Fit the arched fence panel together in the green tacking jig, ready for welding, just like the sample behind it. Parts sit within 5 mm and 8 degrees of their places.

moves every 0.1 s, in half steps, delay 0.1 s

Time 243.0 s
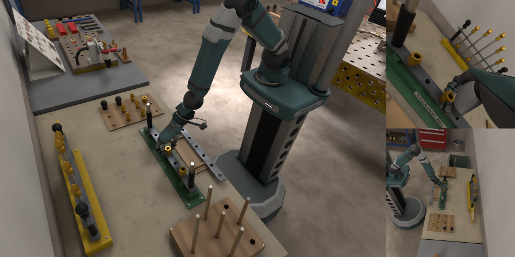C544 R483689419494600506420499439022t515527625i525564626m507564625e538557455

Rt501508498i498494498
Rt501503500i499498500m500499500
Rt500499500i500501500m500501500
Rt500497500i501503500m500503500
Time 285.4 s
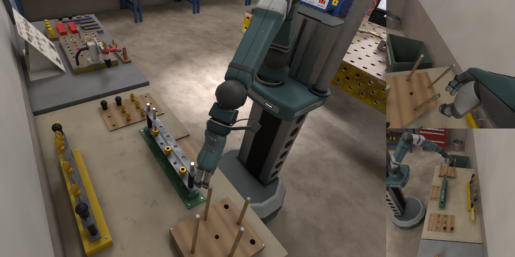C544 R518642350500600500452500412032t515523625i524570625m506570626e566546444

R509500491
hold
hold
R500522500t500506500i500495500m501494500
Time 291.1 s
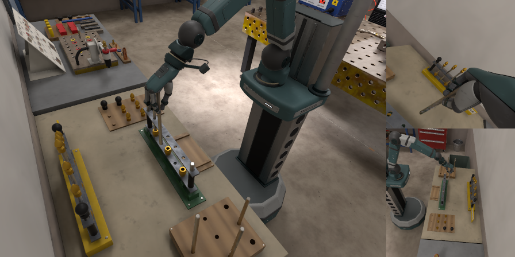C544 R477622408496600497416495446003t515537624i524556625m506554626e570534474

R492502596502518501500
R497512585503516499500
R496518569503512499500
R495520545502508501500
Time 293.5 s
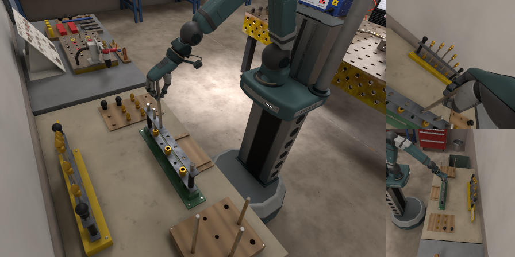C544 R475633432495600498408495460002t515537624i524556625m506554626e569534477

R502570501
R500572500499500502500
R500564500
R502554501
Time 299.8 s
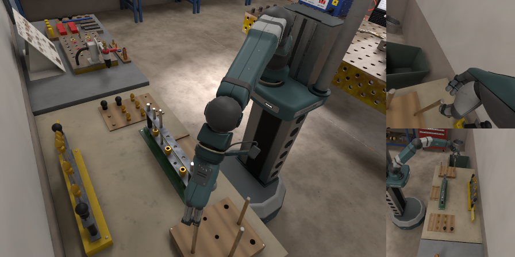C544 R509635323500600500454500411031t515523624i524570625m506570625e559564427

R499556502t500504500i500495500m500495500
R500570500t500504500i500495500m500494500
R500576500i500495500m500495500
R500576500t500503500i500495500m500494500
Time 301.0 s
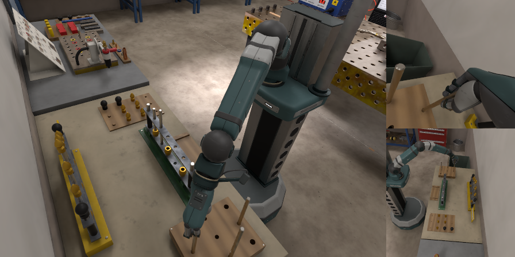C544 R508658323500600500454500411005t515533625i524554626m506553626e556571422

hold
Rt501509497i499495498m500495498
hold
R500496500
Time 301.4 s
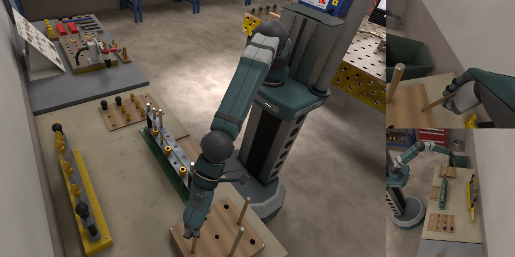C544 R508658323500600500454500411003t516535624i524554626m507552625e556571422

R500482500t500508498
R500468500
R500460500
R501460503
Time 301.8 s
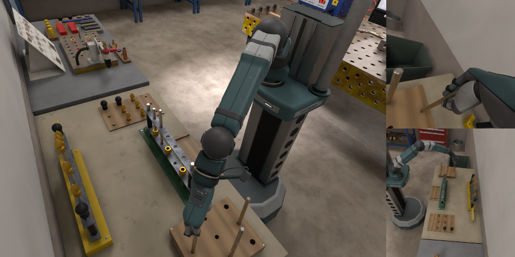C544 R508653323500600500454500411003t516534624i524554626m507551625e557569423

R500474500
hold
hold
hold
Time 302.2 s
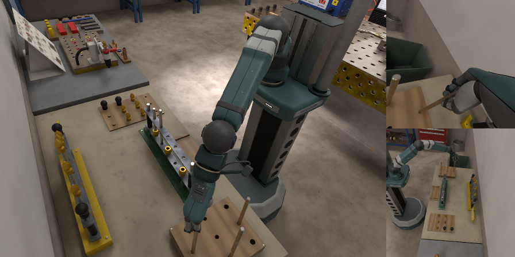C544 R508650323500600500454500411003t516535624i524554626m507551625e557568424

R501496503
Rt500509498m499497499
hold
hold
hold
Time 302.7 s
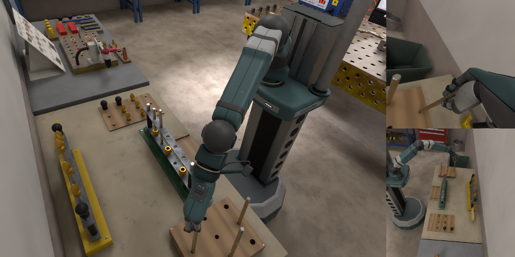C544 R508650323500600500454500411003t515535624i524554626m506552626e557568424

Rt499508498
Ri499496499
hold
hold
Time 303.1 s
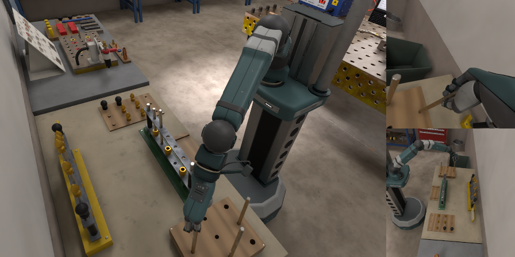C544 R508650323500600500454500411003t515535625i525554626m506552626e557568424

hold
hold
R500488500497500501500
R499474502496500503500
R500450504495500502500
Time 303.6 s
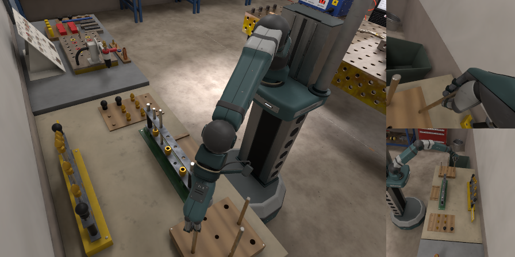C544 R508648323499600499454499411003t515535625i525554626m506552626e558567425

R499430511495502502500
R496418523496502503500
R490416538499504502500
R485426556500506500500
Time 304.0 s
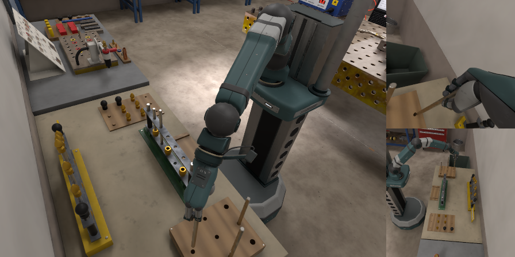C544 R508635326498600496453495412002t515535625i525554626m506552626e560558432

R480442573501508498500
R474456588500510500500
R474468597500512500500
R472476601501514498500
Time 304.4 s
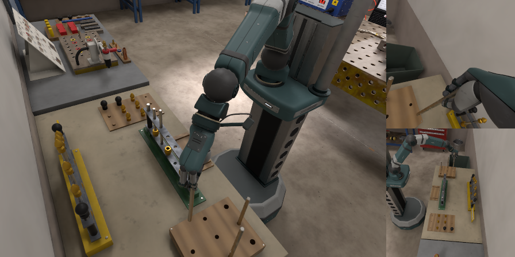C544 R503623342497600496447495416002t515535625i525554626m506552626e563547445

R471480603501514498500
R471482603503514499500
R471482603503514499500
R468482603500516500500
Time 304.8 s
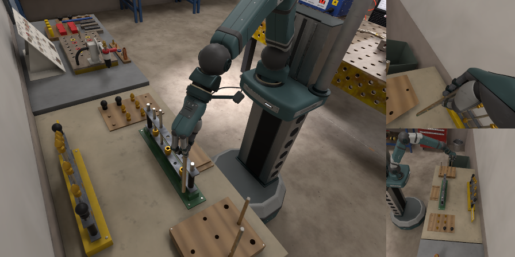C544 R498619364497600496438495422002t515535625i525554626m506552626e567539458

R467484605500518500500
R469484606503518499500
R470484604503518499500
R468484603502520501500
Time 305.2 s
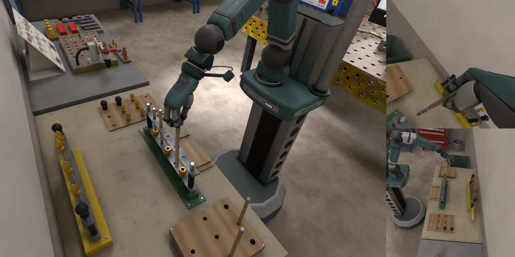C544 R493616385497600497428495430002t515535625i525554626m506552626e572535469

R467484605500520500500
R469492602503520499500
R472500596503520499500
R475512582502516501500
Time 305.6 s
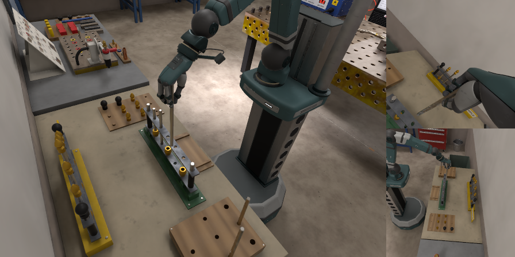C544 R487614406497600497419496441002t515535625i525554626m506552626e577532477

R479518566502514501500
R484518546500510500500
R490514526500506500500
R495508513
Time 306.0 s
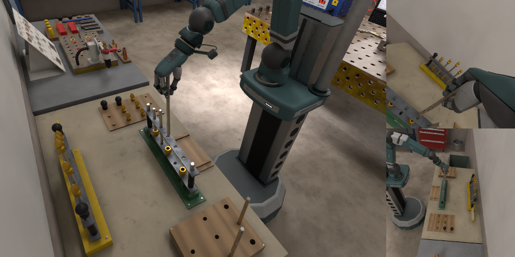C544 R484618418496600497414495449002t515535625i525554626m506552626e578532479

hold
hold
R499498502
hold
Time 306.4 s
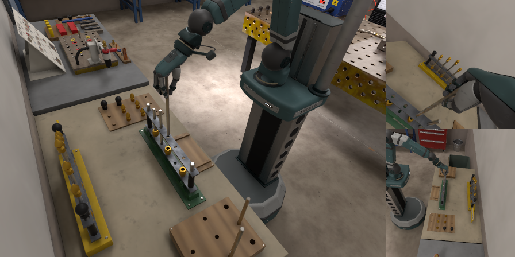C544 R483619419496600498414495449002t515535625i525554626m506552626e578532479

hold
R500502500
R500506500
R502508501
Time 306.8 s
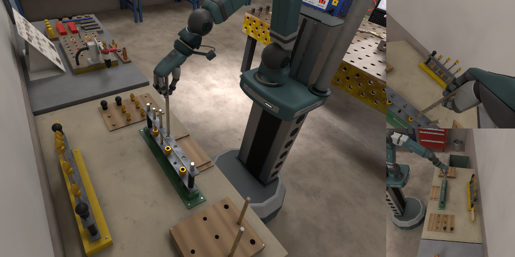C544 R483619419496600498414495449002t515535625i525554626m506552626e578532479

R502508501
R502508501
R500508500
R500508500
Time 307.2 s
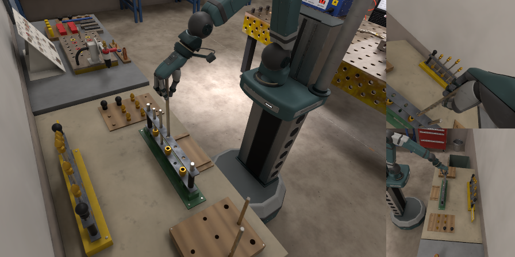C544 R484621419496600498414496449002t515535625i525554626m506552626e577532479

R502510501
hold
hold
hold
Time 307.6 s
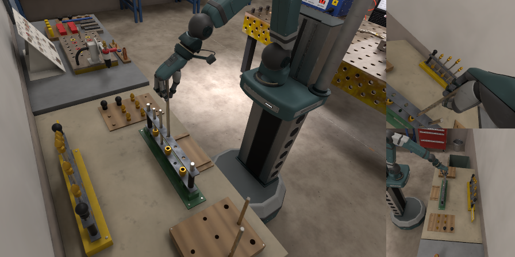C544 R484622419496600497414495449002t514536625i525554626m506551625e577532479

R500502500
R500498500
R500494500
R500490500
R500488500
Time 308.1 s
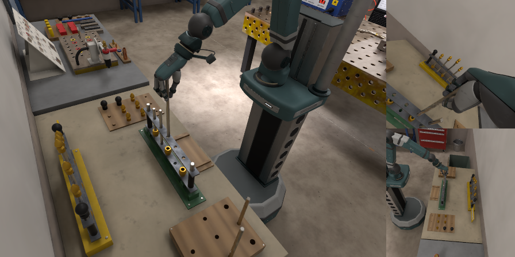C544 R484621419496600498414496449002t514536625i525554626m506552626e577532479

R500490500
R500494500
R500496500
R500496500
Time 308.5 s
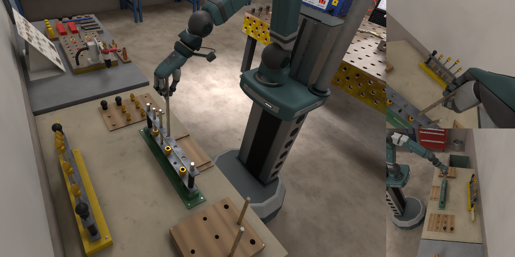C544 R484620419496600498414495449002t514536625i525554626m506552626e578532479

hold
hold
hold
R500500500
R500502500
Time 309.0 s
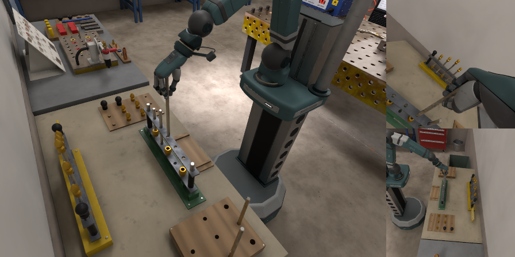C544 R484620419496600498414495449002t514536625i525554626m506552626e578532479

R498504499
R497504501
R497504501
R500508500
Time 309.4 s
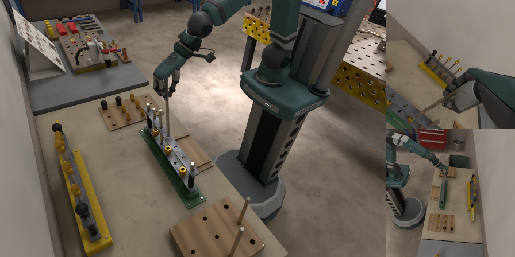C544 R483621419496600498414495449002t514536625i525554626m506552626e577532479

R502510501
R500510500
hold
R500500500
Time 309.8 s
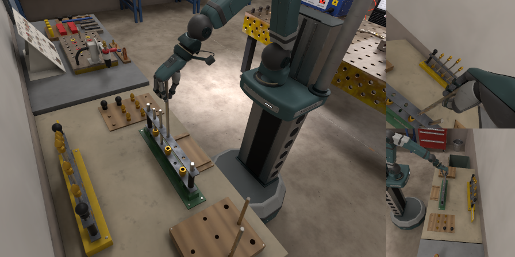C544 R483623418496600498414495449002t514536625i525554626m506552626e576532478

hold
hold
R501510503
R503524504497502501500
R503542506496504503500
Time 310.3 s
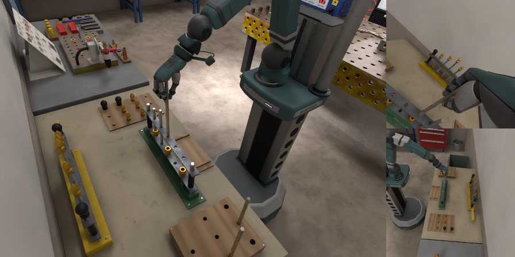C544 R483624419496600498414495449002t514536625i525554626m506552626e576533478

R503556506
R503560504497502501500
R500554500
R500538500
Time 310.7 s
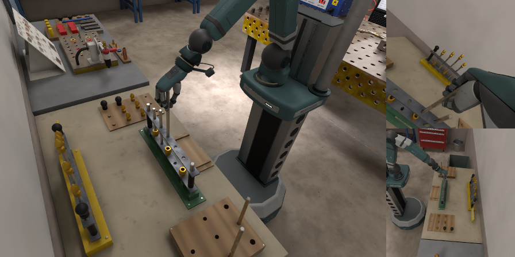C544 R484636419495600495413493451002t514536625i525554626m506552626e571534475

R500522500
hold
hold
hold
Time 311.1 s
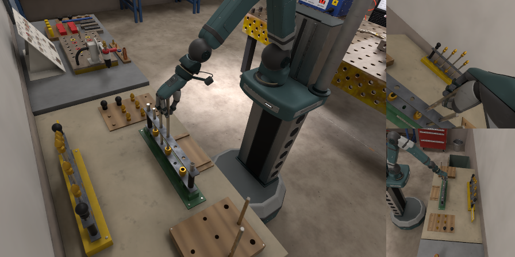C544 R484640419495600495413493451002t514536625i525554626m506552626e569535474

R500506500
R500518500
R498528499501500498500
R498530499
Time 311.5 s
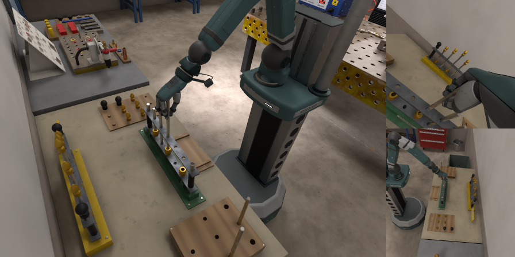C544 R484644419495600496413494451002t514536625i525554626m506552626e567535473

R498526499
R500518500
R500508500
hold
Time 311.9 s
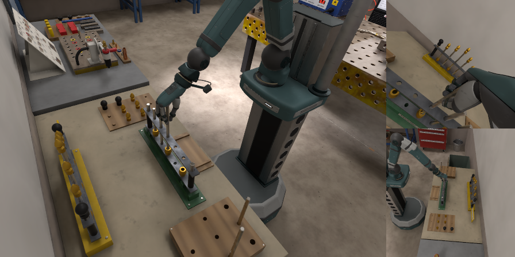C544 R483648419496600496413494451002t514536625i525554626m506552626e564537471

hold
R500502500502498501500
R498510499503498499500
R498520499
R500528500
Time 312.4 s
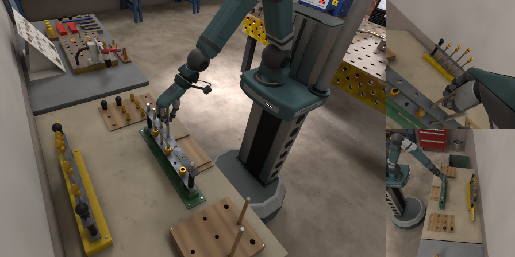C544 R483650419496600497413495450002t514536625i525554626m506552626e562537470

R500532500
R500532500
R500524500
R502514501
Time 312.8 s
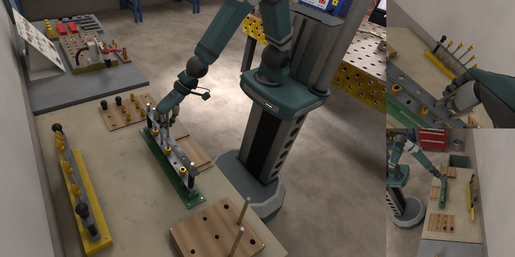C544 R483657419496600497413495450002t514536625i525554626m506552626e558540467

hold
hold
hold
R500500500t501505499i499497499m500498499
Rt500502500i500499500m500499500
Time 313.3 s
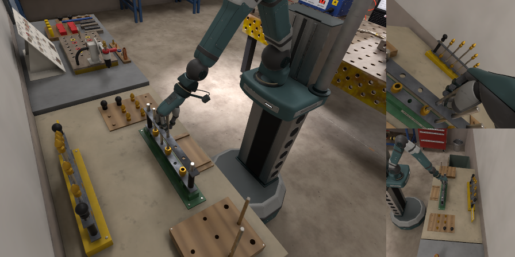C544 R483658419496600497413495450003t514535625i525555626m506552626e557540467

Rt500499500i500501500m500501500
Rt500497500i500503500m500503500
Rt500495499i501507500m500505499
Rt500485499i500515499m500517499
Rt501488499i499515499m500518499
Rt501493500i498510499m500513500
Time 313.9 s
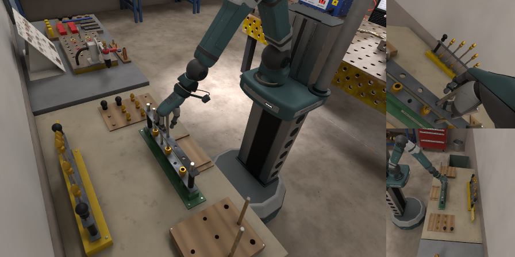C544 R483658419496600497413495450028t514524624i525567625m506566625e557540467

Ri499503500
hold
R500496500t500501500
R500478500m500499500
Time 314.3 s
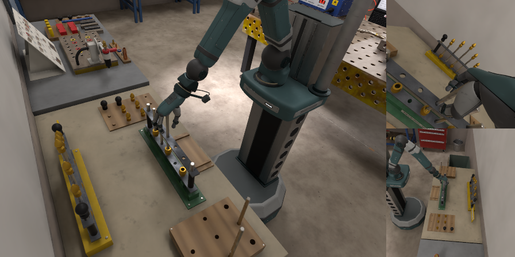C544 R483658419496600497413495450033t515523624i524571625m506571625e558540467

R501454498500498500500
R504428493
R509410484501496498500
R518414467501490498500
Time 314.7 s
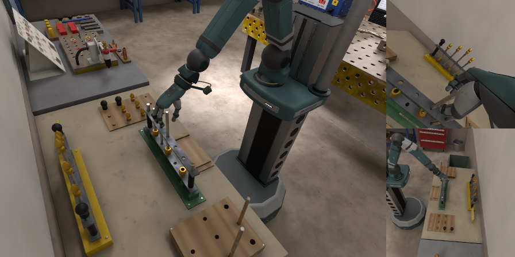C544 R484644417496600497414495449032t515523624i524570625m506570625e566536472

R529428447501486498500
R538450427501482498500
R546468413501478498500
R552482405501476498500
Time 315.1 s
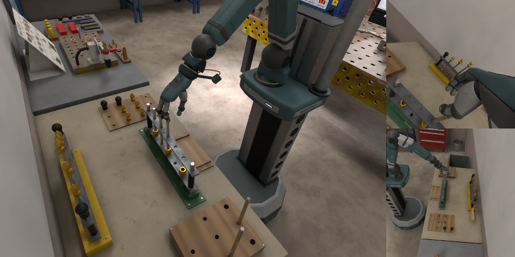C544 R491632404497600498421496438032t515523624i524570625m506570625e572534472

R554490402501476498500
R555496400500478500500
R555500400498478499500
R557502401500478500500
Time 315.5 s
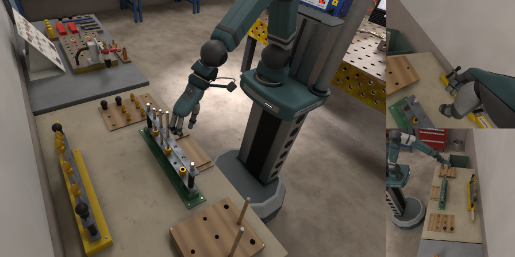C544 R502631384498600498433497426032t515523624i524570625m506570625e571536466

R557504401501478498500
R557506401501480498500
R557508401498482499500
R557508401498482499500
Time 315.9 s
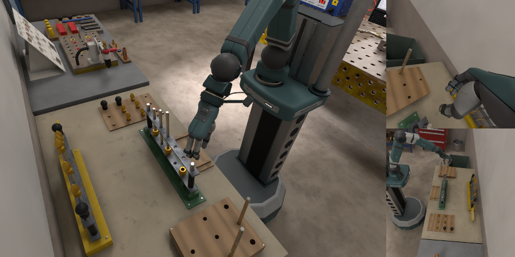C544 R513632363499600499445499417032t515523624i524570625m506570625e570539456

R556508403500482500500
R556510403500482500500
R557510401500484500500
R558512404500484500500
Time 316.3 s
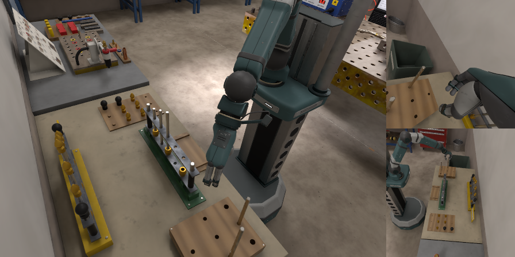C544 R525634341500600500457500409032t515523624i524570625m506570625e569546443

R557514406498486499500
R551524412498488499500
R545532422500488500500
R534534443500492500500
